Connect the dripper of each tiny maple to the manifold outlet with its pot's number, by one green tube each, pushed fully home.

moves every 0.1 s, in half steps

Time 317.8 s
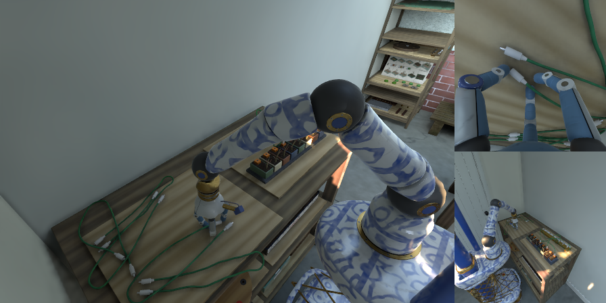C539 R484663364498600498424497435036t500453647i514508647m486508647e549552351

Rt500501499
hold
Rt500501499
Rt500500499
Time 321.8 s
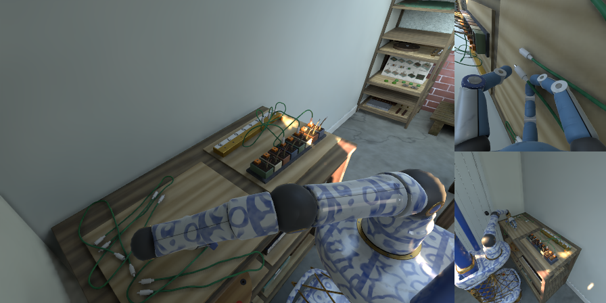C539 R483663363547565559439573468024t500457648i507504647m493504647e530594327

Rt500505501
Rt500507501
Rt500507500
Rt500507500
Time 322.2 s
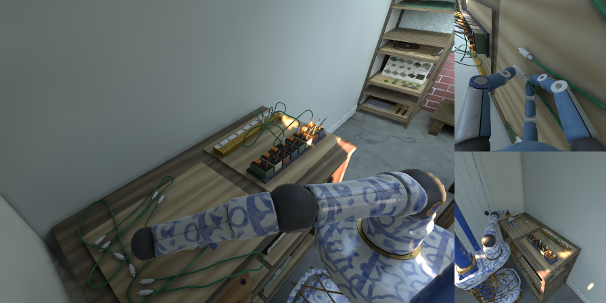C539 R483663363547565559439573468019t500464649i507504647m493504647e530594327

Rt500508499
Rt500508499
Rt500508499
Rt500507499
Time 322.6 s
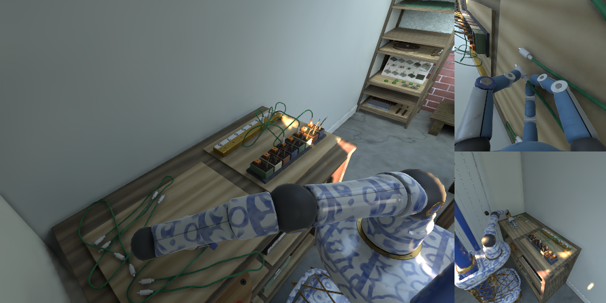C539 R483663363547565559439573468012t500474648i507504647m493504647e530594327

Rt500507499
Rt500507499
Rt500506499
Ri496498499m503498499
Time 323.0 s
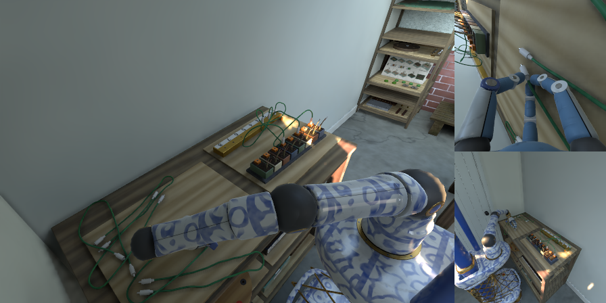C539 R483663363547565559439573468007t500482647i507504647m493504647e530594327

Rt500506500i494497500m505497500
Ri494497499
Rt500505500i493497499m506497499
Rt500504498i491496495m508496496
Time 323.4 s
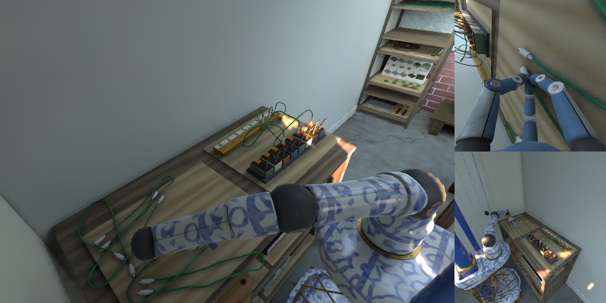C539 R483663363547565559439573468002t500486647i506503649m493502649e530594327

Rt500507496i487493492m512494493
Rt500507497i487493492
R500498502
R500494502t500508497i486493492m513495493
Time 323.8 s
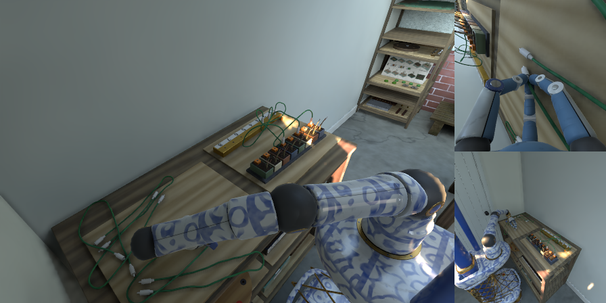C539 R483662363547565559439573468001t500487647i506503649m494502648e530594327

R500492500i485492491m514494492
R500490500t500509496i484492490m515493491
R500490500t500510495i483491489m516492490
R500490500t500508496i485492491m514493492
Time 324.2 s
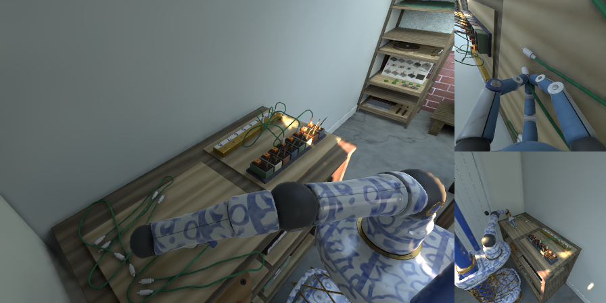C539 R483661363547566559439573468001t500487647i506503649m495502648e530593327

R500492500t500506497i487493493m511495494
R500494500
hold
Rt500507497
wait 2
